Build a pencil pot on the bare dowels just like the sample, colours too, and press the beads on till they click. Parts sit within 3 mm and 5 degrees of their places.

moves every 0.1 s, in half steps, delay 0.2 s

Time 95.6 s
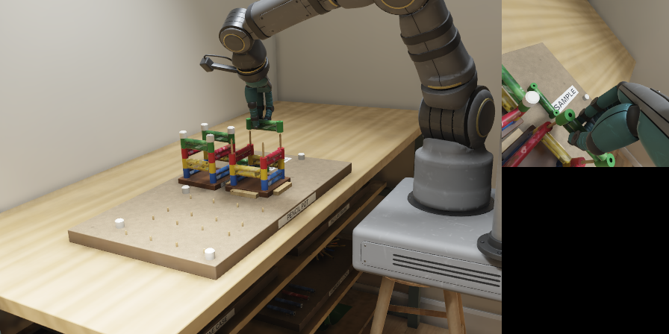C519 R500572539496600496545506589007t513529605i517549606m503548605e555503473

R500510503
hold
hold
R501500502
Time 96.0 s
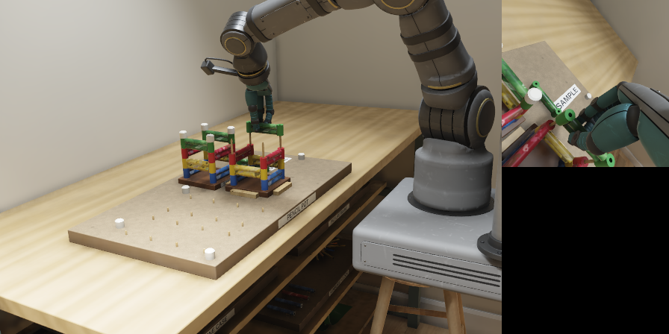C519 R500573539495600495544506590007t513529605i517549606m503548605e555503473

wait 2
R501516502
R500532503
R500538503
R498530501
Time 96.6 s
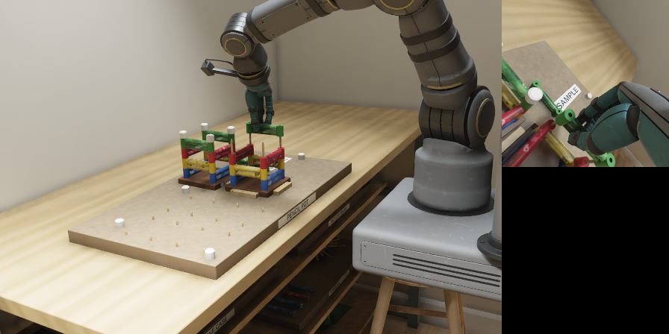C519 R500574539495600495544506590007t513529605i517549606m503548605e555504473

R500518500
hold
hold
hold
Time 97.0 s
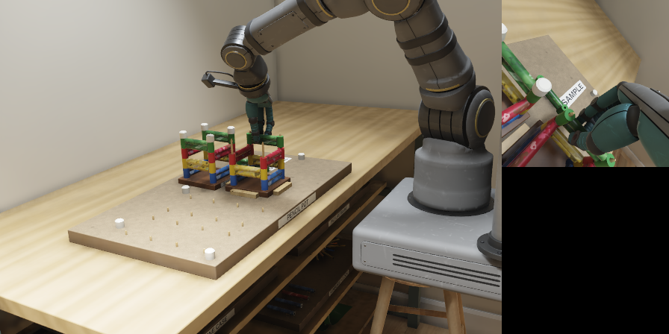C519 R500580539495600495544506590007t513529605i517549606m503548605e553505472

Rt499502500i500496499m501501500
Rt500501500i500499500m500501500
Rt500499500i500501500
Ri500501500m499500500
Rt500498500i500502500m500501500
Rt500498500i500503500m500502500
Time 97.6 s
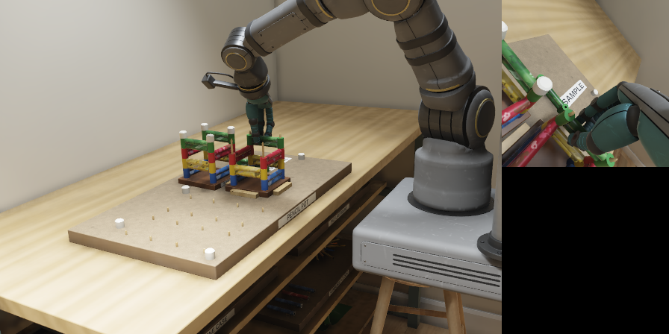C519 R500580539495600495544506590009t513528605i517550606m503549605e552505472

Rt500495500i500506500m500506500
Rt500494499i500507499m500507500
Ri500505499
Rt500498500m501503500
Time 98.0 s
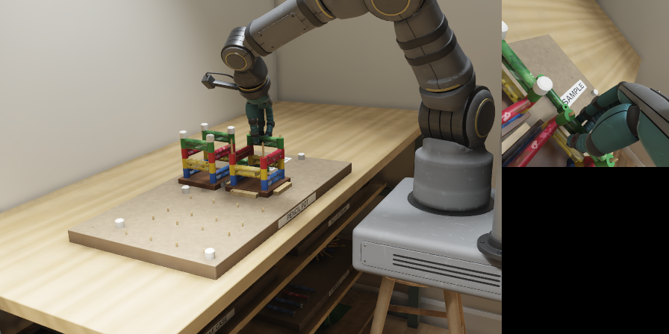C519 R500580539495600495544506590015t513525605i517553606m503552605e552505472

hold
hold
hold
Ri500499500
hold
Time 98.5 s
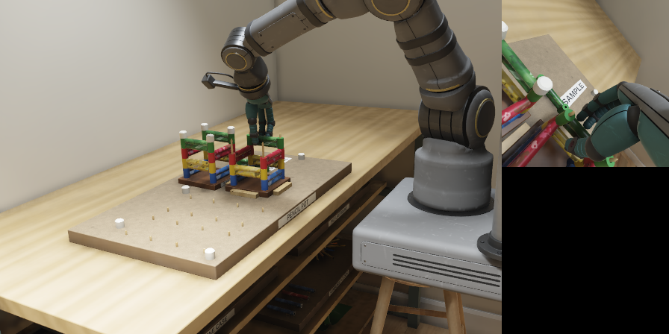C519 R500580539495600495544506590024t512521605i517557605m504557605e552505472

hold
R501472502
R501444507503502503500e523484512
R498428531512508514500e530482511
R496438559524514527500
R491478584536518538500
R490520593538520541500
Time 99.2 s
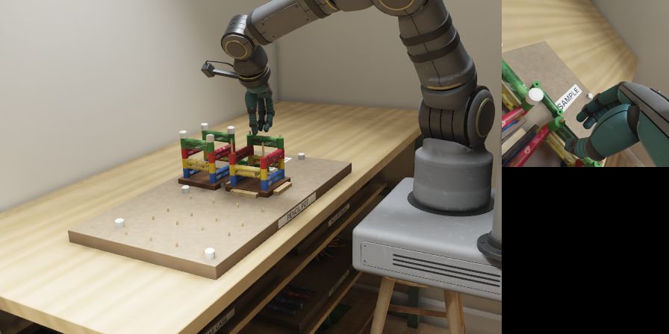C519 R500575539494600496544506589023t512521605i517557605m504557605e556503473

R492552576533516535500
R493562551525512526500
R497552524
R501536510
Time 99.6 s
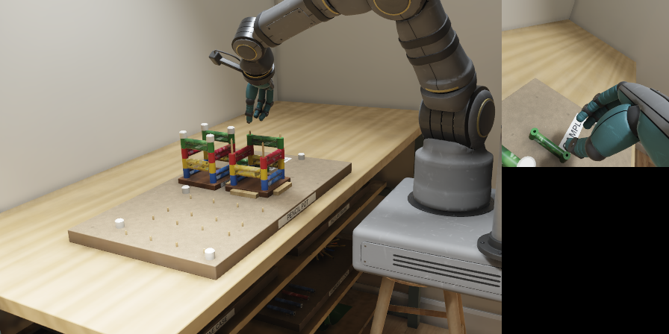C519 R498571553475595516553500585023t512521605i517557605m504557605e553506471

R501520504
R501510502501500502500
hold
hold
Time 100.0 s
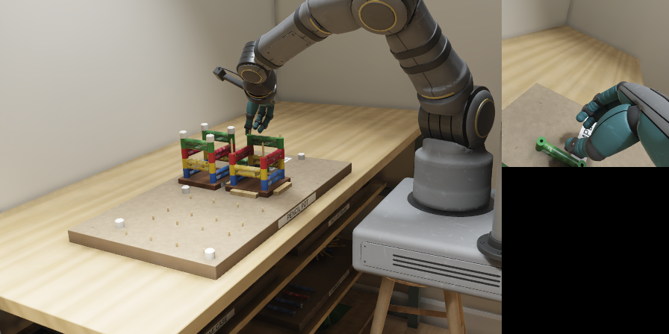C519 R497579558468591525556497583023t512521605i517557605m504557605e548510468

hold
R497504505489498494500
R492512509475498487500
R487530516460496479500
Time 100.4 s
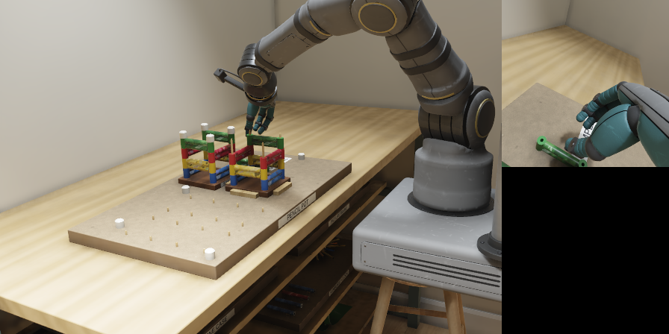C519 R497580558467591526556497583023t512521605i517557605m504557605e548510468

R483546520449496475500
R481562521445494473500
R484570519447494475500
R491568513462496483500e445550553
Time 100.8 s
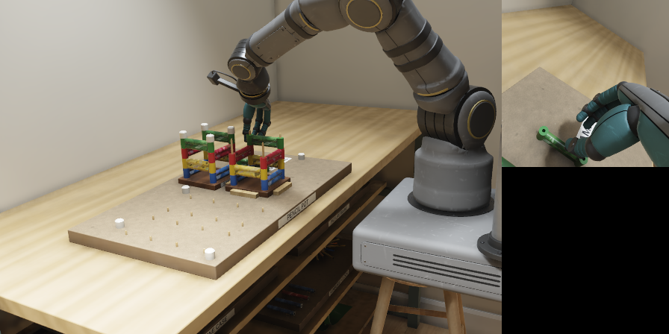C519 R496584559475596512555504583023t512521605i517557605m504557605e544510478

R495556507e458544518
R500540503e472532495
R500524500e484520490
R501514502
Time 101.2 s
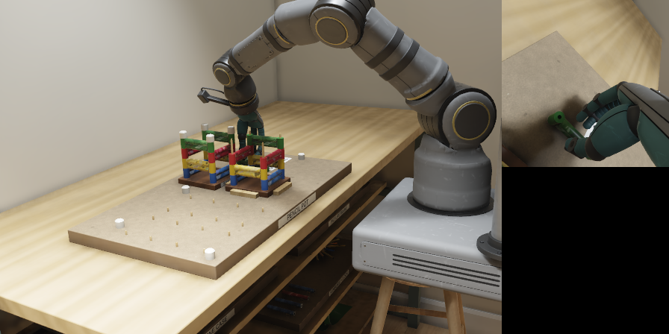C519 R494596561488598483555521581023t512521605i517557605m504557605e534517489

hold
hold
R501498502
hold
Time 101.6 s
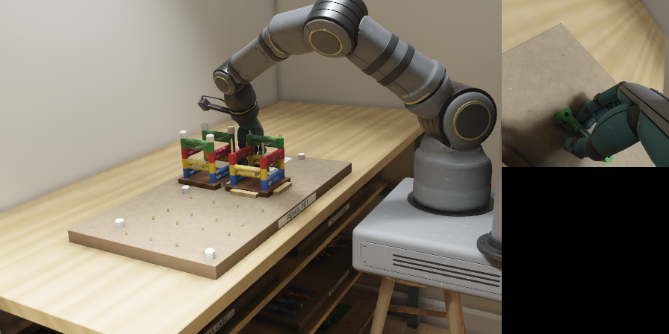C519 R494600561488598483555521581023t512521605i517557605m504557605e532520488

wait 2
Rt501508500i501496501m500496501
hold
Rt501508499i501496500m500495500
Rt500504500i500495500m500494499
Ri500495499
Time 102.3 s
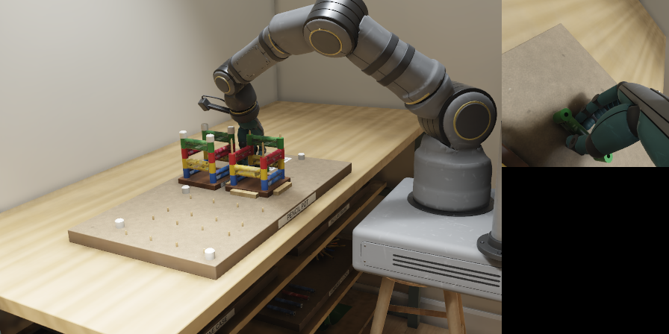C519 R494600561488598483555521581019t513524605i518556606m504556606e532520488

Rt500502500i499495500
Rt500504499i499494499m500497499
Rt500506498m500496499
Ri499492498m500495499
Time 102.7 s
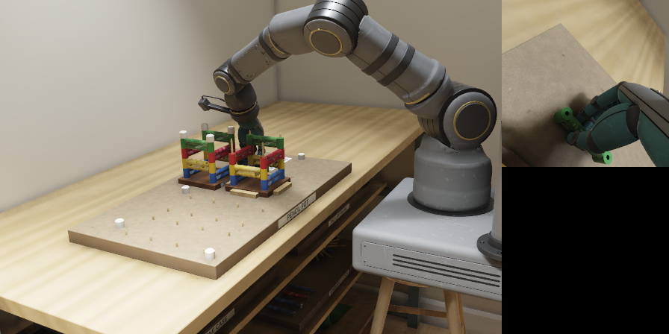C519 R494600561488598483555521581009t513528605i518550606m504550606e532520488

Rt499507498i500492497
Rt499509497i500493497
Rt499511497i501496499m499498498
hold
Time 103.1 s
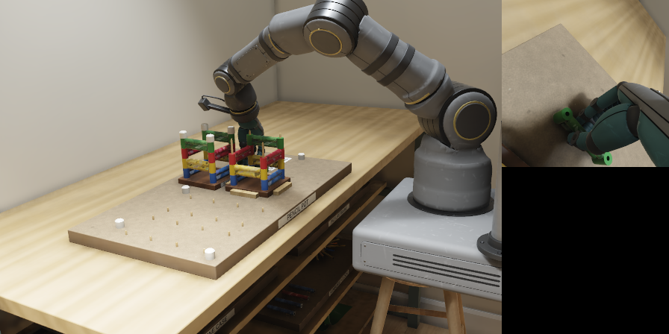C519 R494600561488598483555521581007t513528605i517548606m503548606e532520488

R501496502
R501472502
R500442500
R501406492504500505500
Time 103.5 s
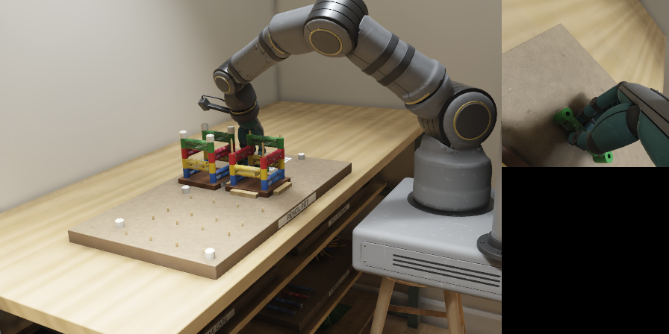C519 R494599561488598483555521581007t512529605i519549606m502549605e532520488

R500382482508500509500
R501372462513502518500e574436457
R500376442519502526500e593430446
R500394418521500527500
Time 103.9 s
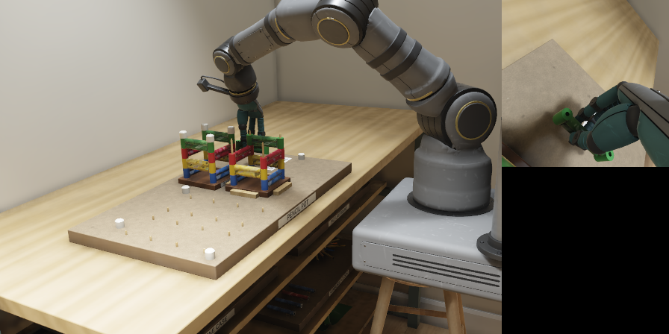C519 R494586559486598485554520581007t512530605i519549606m502550605e537515485

R498418396517498522500
R495452380509498508500
R489480374501496492500
R488508389492494472500
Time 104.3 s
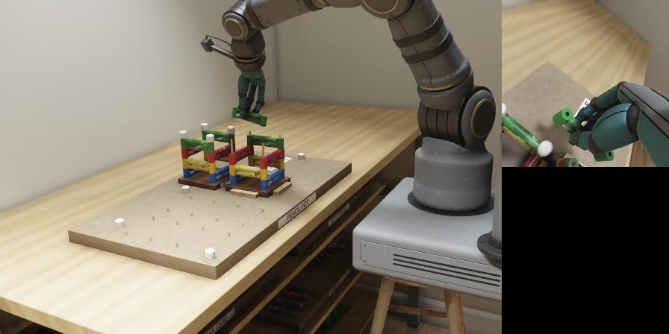C519 R493567547472596496551519584007t512530605i519549606m502550605e554504475

R488524410486494462500
R493530443486496465500
R494528468489496475500
R498520486
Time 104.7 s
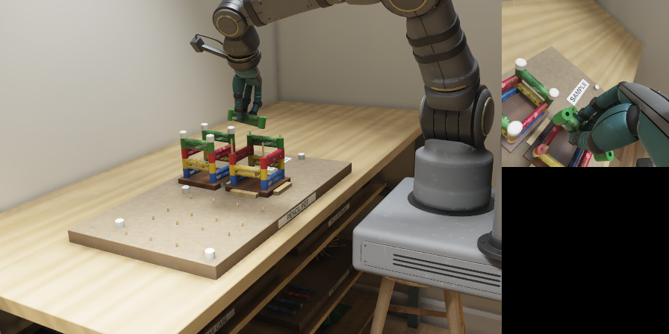C519 R492565529478597495551516585007t512530605i519549606m502550605e556505468

R499514496498498494500
R500508500
R501504502499500498500
hold
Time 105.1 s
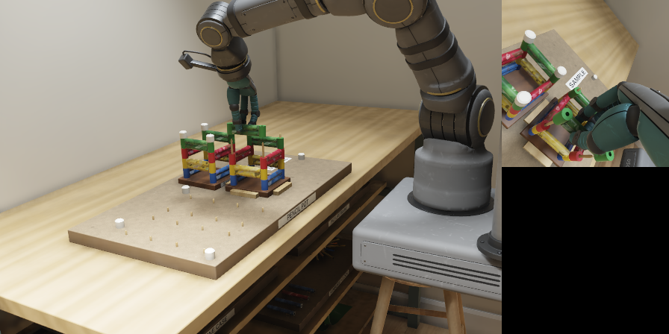C519 R491570523492599489551514585007t512530605i519549606m502550605e552507467

hold
hold
R498502501506502498500
R500504500513504497500
R499506498513504497500
